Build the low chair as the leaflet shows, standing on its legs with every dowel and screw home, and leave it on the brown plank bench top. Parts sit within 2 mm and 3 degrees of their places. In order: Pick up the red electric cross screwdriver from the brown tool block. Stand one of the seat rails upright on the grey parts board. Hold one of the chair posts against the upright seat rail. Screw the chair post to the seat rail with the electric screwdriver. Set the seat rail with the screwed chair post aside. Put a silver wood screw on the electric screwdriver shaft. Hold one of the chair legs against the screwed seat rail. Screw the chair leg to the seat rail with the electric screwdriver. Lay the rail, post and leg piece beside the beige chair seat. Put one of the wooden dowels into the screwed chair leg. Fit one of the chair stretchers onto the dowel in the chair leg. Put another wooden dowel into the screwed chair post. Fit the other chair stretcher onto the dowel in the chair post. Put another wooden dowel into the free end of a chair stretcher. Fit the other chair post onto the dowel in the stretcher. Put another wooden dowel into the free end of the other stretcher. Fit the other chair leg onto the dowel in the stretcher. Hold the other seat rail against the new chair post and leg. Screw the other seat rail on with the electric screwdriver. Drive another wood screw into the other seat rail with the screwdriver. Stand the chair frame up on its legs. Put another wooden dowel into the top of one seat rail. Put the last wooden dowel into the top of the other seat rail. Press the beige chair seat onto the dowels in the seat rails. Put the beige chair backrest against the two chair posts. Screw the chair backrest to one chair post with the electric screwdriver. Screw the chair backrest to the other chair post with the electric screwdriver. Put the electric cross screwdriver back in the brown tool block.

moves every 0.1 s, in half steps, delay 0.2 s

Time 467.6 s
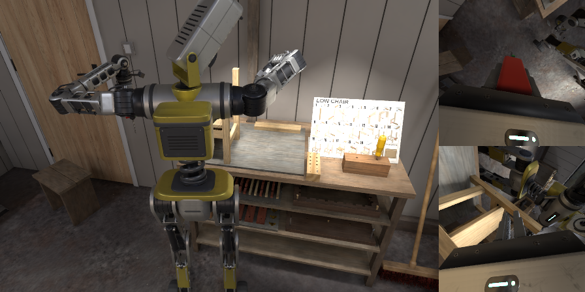C532 R537628567452556433535442426000e572580533 L388637561500600500545500411042e344603508

R454490491550446492500
R423502494550446492500
R404510497550448492500e472460503
R396512501549450494500e460460511
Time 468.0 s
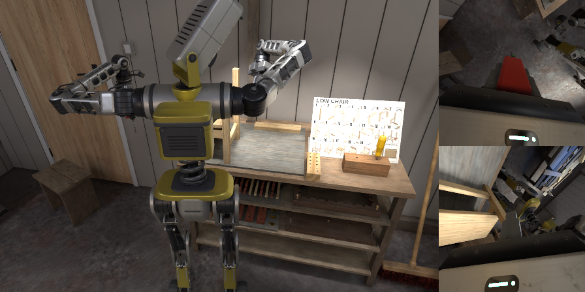C532 R531624564482582446563468429000e572570529 L388637561500600500545500411042e344603508

R396520508545454495500e452470521
R396530516539460496500e439480530
R400540524528470497500e429492540
R404548533520478498500e422506545
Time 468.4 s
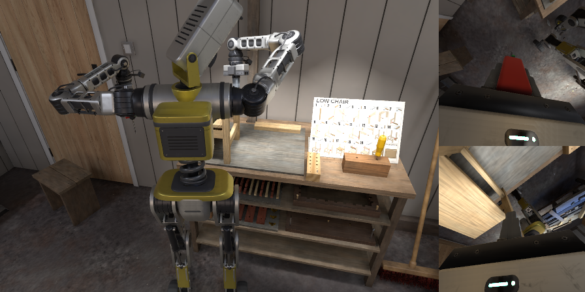C532 R508627565502597476585486450000e560563533 L388637561500600500545500411042e344603508

R412552532517484498500e423514541
R423552522514488499500e432518533
R437548498510492500500e448514522
R452546471507494501500e464508512
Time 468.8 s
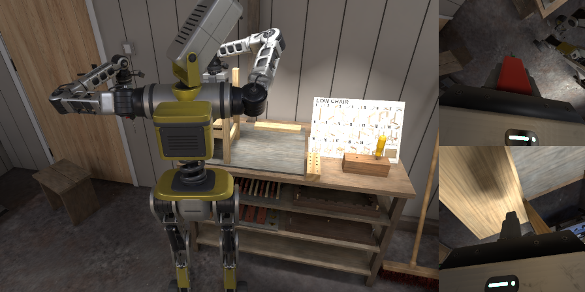C532 R488638571507599492593490463000e544565542 L388637561500600500545500411042e344603508

R466540444e478502505
R477534430e489496501
R486526437e493494499
R492518452500500500500
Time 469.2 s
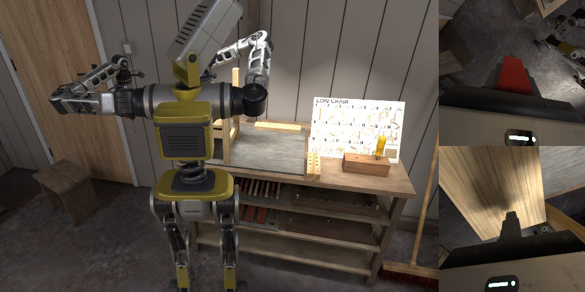C532 R478647563508600497594492467000e538566544 L388637561500600500545500411042e344603508

R496510471
hold
hold
hold
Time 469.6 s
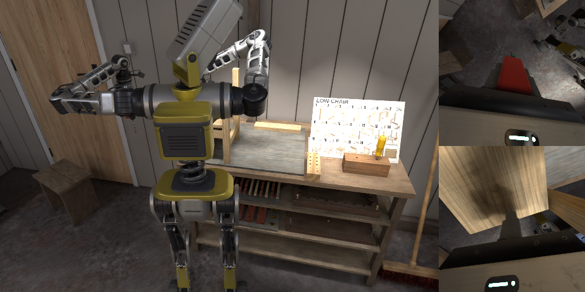C532 R476651554508600497594492467000e536565544 L388637561500600500545500411042e344603508

hold
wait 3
R500514500
R500524500
R500526500
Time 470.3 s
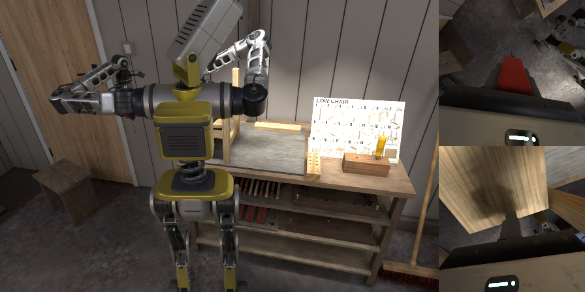C532 R476651554507600497594492467000e536566544 L388637561500600500545500411042e344603508

R500524500
R500524500
R500532500
R502538501
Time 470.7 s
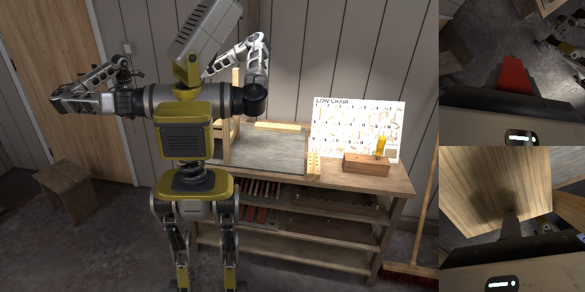C532 R476655554507600497594492467000e536568545 L388637561500600500545500411042e344603508

R502542501
R502542501
Re488512506
hold
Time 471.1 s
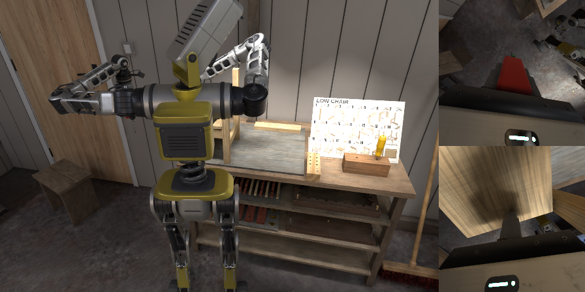C532 R476657554507600498594493466000e536569546 L389637560500600500545500411042e344603508

hold
hold
R502524501
R502512501
R500496503
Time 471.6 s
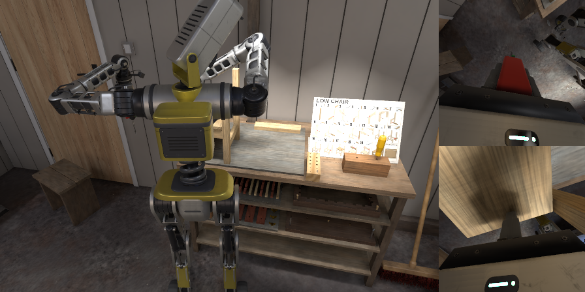C532 R476657554507600498594493466000e535569546 L388637560500600500545500411042e344603508

R500482503
R502476504
R502480504
R502486510
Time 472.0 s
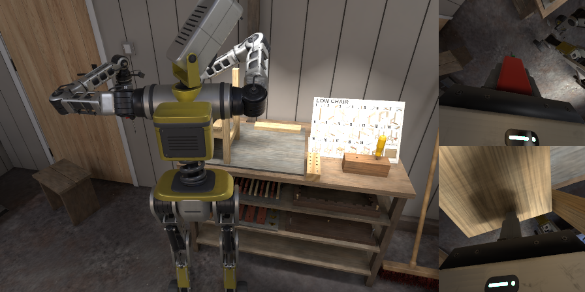C532 R476654554507600497594492467000e536568545 L388637561500600500545500411042e344603508

R505492517
R509498530e504502501
R513500547e506506502
R517500571e506516505
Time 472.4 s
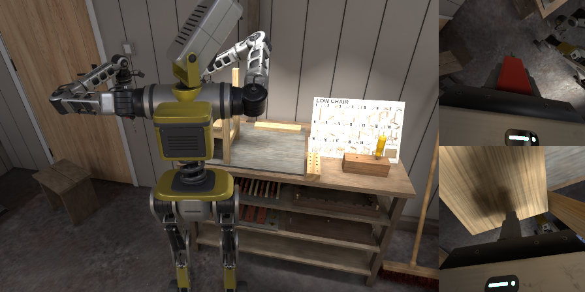C532 R477652557507600497594492467000e537567545 L388637561500600500545500411042e344603508

R523502589e502524510
R524502597e498528512
R526502598e490530512
R526502598e481532513
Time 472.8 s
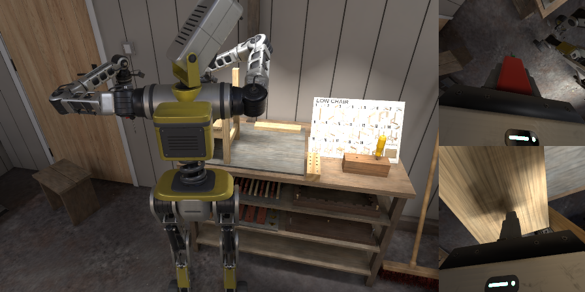C532 R482652577507600497594492466000e538572547 L388637561500600500545500411042e344603508

R524500597e473532514
R521500592e466534513
R518502582e463536511
R515502558
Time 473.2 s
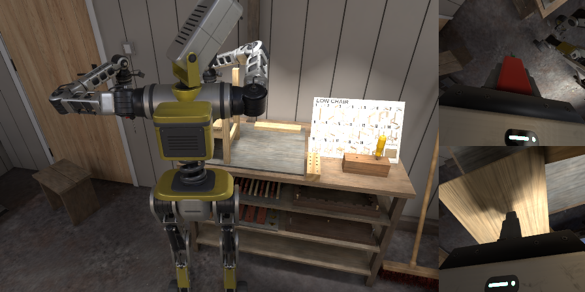C532 R487652596507600496594492466000e532580550 L388637561500600500545500411042e344603508

R508502535
R502506517
R501512508
R500518503
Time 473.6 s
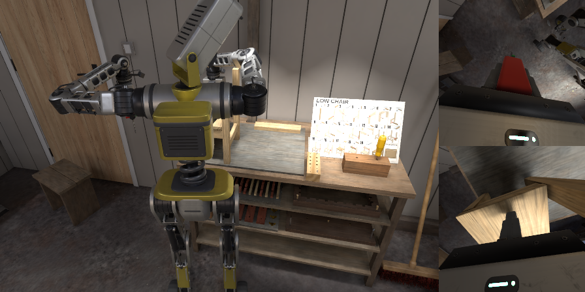C532 R490653607507600497594492467000e527585551 L388637561500600500545500411042e344603508

R500522500
R500522500
R500522500
R500526500
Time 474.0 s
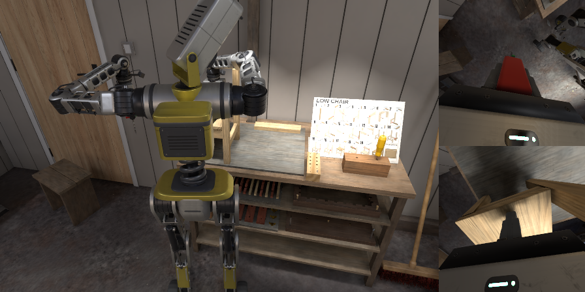C532 R490657607507600497594492467000e527587551 L388637561500600500545500411042e344603508

R500532500
R501532498
hold
hold
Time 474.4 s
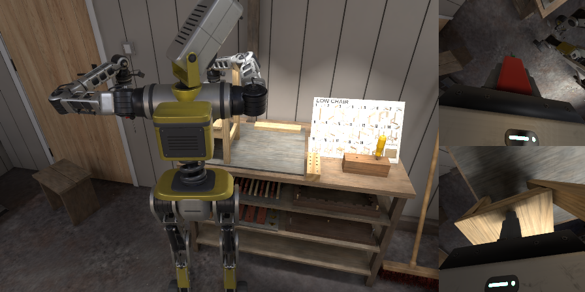C532 R490657608507600498594493466000e527588551 L388637560500600500545500411042e344603508

R501536498
R501544498
R500548497
R500552497
R500552497
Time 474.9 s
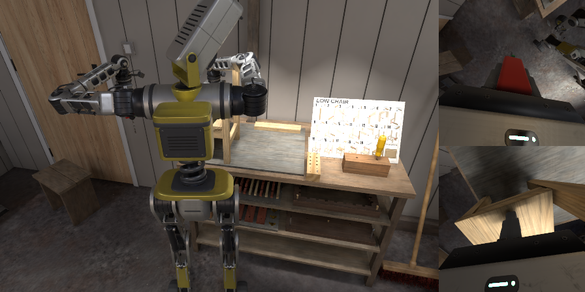C532 R490658608507600498594493466000e527589552 L388637560500600500545500411042e344603508

R500552497
hold
hold
R500554497
R500558497
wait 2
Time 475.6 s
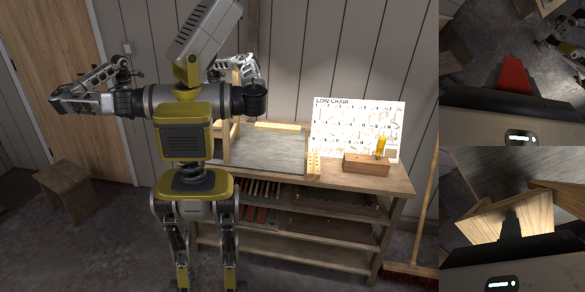C532 R490658608506600498594494466000e526589552 L388637560500600500545500411042e344603508

hold
R500546497
R500532497e496502499
R500514497
R500496497
R498484496
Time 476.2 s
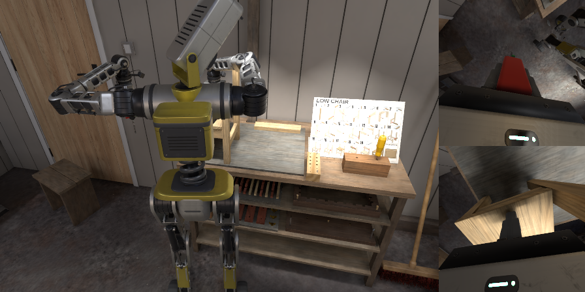C532 R490658608507600497594493466000e526588551 L388637561500600500545500411042e344603508

R499478494
R499482492
R497488487
R495494478
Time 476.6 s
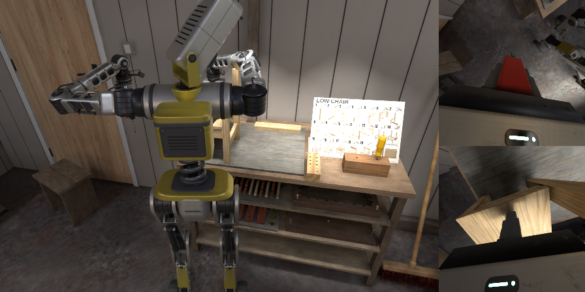C532 R489654606507600497594492467000e527585551 L388637561500600500545500411042e344603508

R492498465
R485500442e529468490
R480500420
R476500406
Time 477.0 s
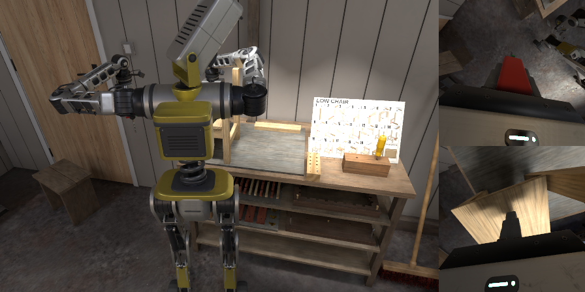C532 R487654598508600497594492467000e532580550 L388637561500600500545500411042e344603508

R476500403e523468488
R476500403e514466486
R476500403e507470488
R476500403e502476491
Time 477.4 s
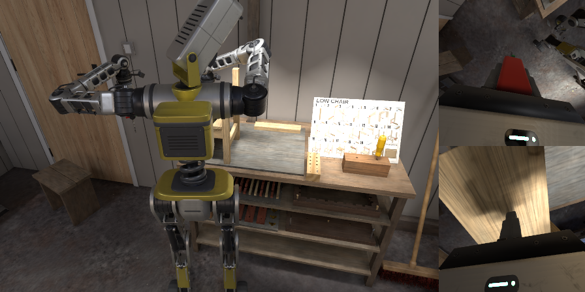C532 R482653577507600498594492467000e537572547 L388637561500600500545500411042e344603508

R476498409e496478492
R483500429e492484494
R487502453e493490497
R491504472
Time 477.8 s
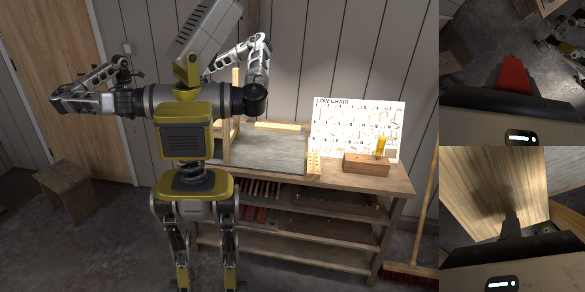C532 R477653558508600498594492467000e537567545 L388637561500600500545500411042e344603508

R496508486
R499514494
R500520497
R500522500
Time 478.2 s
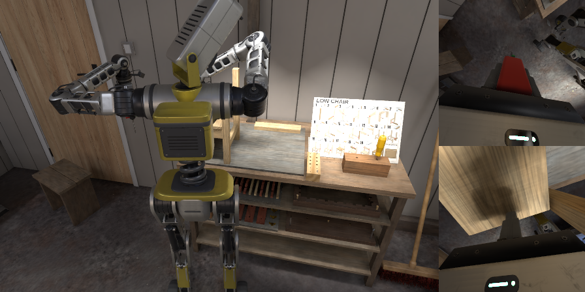C532 R476655554507600497594492466000e536568545 L388637561500600500545500411042e344603508

R500522500
R500526500
R500534500
hold
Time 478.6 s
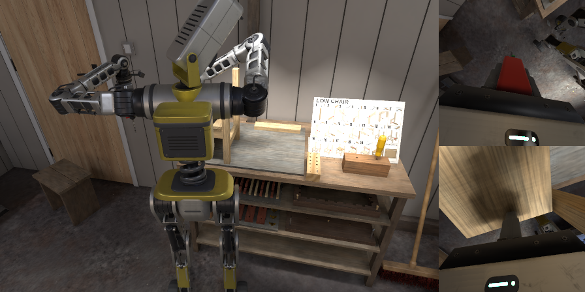C532 R476657554507600498594493466000e535569546 L389637561500600500545500411042e344603508

R502532501
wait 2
R502534501
R502536501
R502538501
R502540501
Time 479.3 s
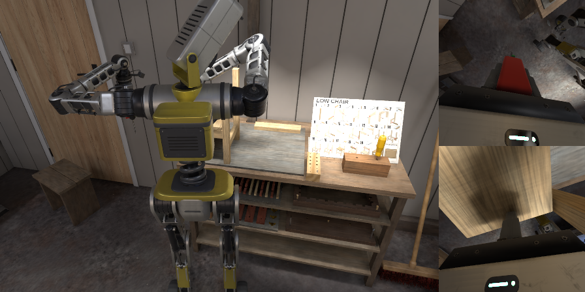C532 R476658554507600498594493466000e536570546 L388637560500600500545500411042e344603508

hold
hold
hold
R502542501
R502544501
hold
hold
hold
hold
R502544501
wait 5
R501524498498500499500e490502502
R501506498500500500500
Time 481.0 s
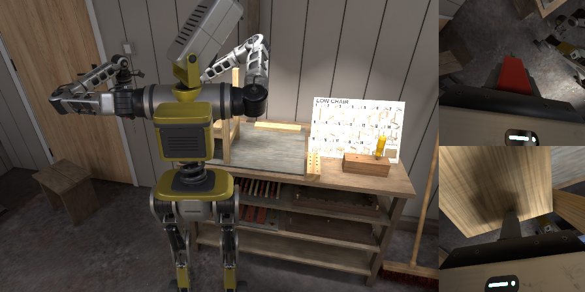C532 R476658554507600498594493466000e535570546 L389637560500600500545500411042e344603508

R500502497
R500502497
hold
R501500498
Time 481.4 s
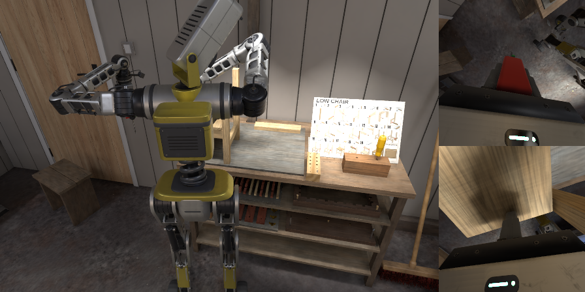C532 R476658554506600498594493466000e535569546 L388637561500600500545500411042e344603508

R501488498
R502474501500500500510
R501468506500500500506
R501468511
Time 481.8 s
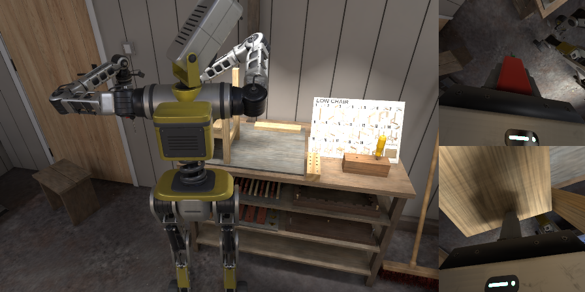C532 R476656553507600498594493466000e536567545 L388637561500600500545500411042e344603508

R506472521500500500504
R509476533500500500515e509492495
R514474553e508494496
R521466566500500500509
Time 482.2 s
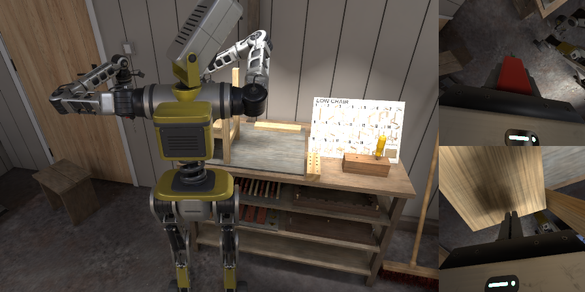C532 R477649557506600498594493466017e538565544 L388637561500600500545500411042e344603508

R538458562
R555454550500500500504
R574448527
R588446502501502498506e573476458
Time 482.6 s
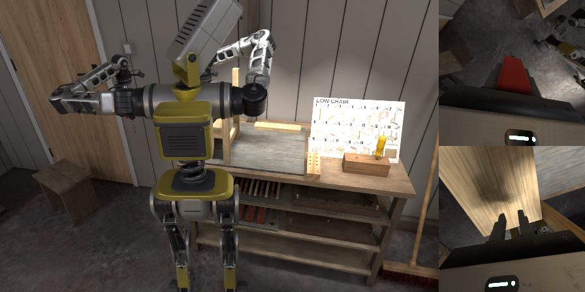C532 R484641570506600498594493466030e544565542 L388637561500600500545500411042e344603508

R601448487501508498500e581474445
R608456482501520498506e586484439
R609472480500538500500e583494439
R605488479500556500510e575502440
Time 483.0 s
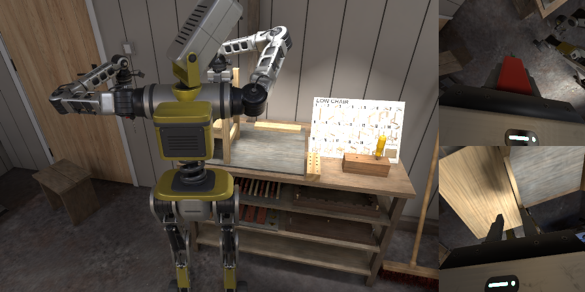C532 R504629570506600498592493462042e562561531 L388637561500600500545500411042e344603508

R596500480501566498500e564508444
R588508481503570497509
R584512483501570498500e556532453
R584514483501570498505e555542452
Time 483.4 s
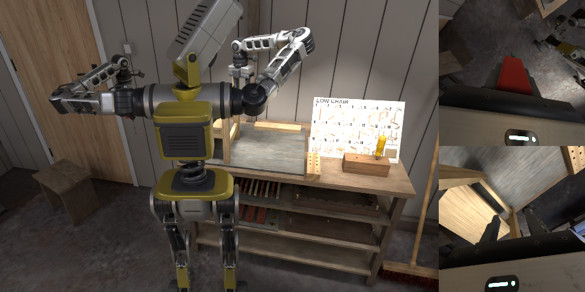C532 R526627566505600497568494427061e577562518 L388637561500600500545500411042e344603508

R584520483501572498500e553550450
R582526479503570500506e549554449
R578538473501570498500e546560447
R576550469503570497504
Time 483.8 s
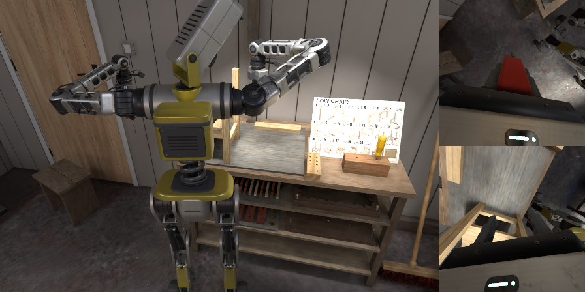C532 R545631562504600496519495402072e589573506 L388637561500600500545500411042e344603508

R573566467503570497500
R572578463503570500500
R570586459503570500500
R571590457501570498500
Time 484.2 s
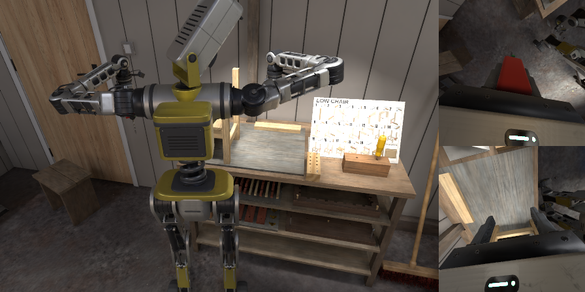C532 R561643555502600497466498406076e597587492 L388637561500600500545500411042e344603508

R571590457501570498500
R571590457503570500500
R571590457503570500500e501530444
R571590457503570500500e500516456
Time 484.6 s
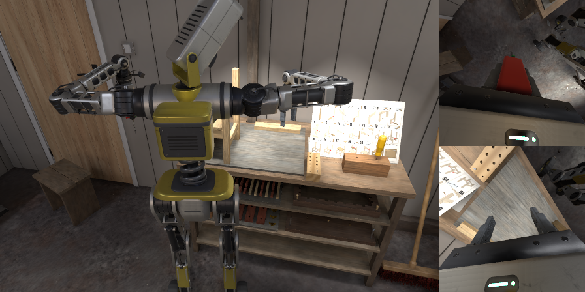C532 R577663546501600497422499437076e599599478 L388637561500600500545500411042e344603508

R571590457504570498500e501504464
R571588457503570497500e499500479
R564578462501564498500e501498493
R555568467503554500500e503496503
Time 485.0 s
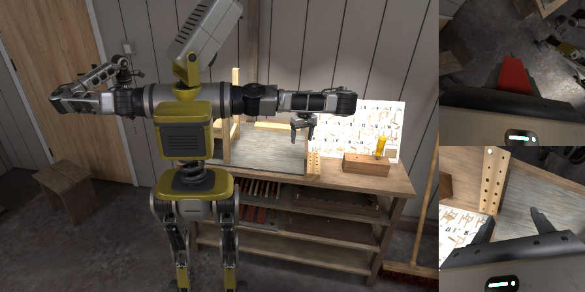C532 R593683536500600499401500487076e599600470 L388637561500600500545500411042e344603508

R539548478503538500500
R524528486501524498500
R511512493
R503504497500502500500
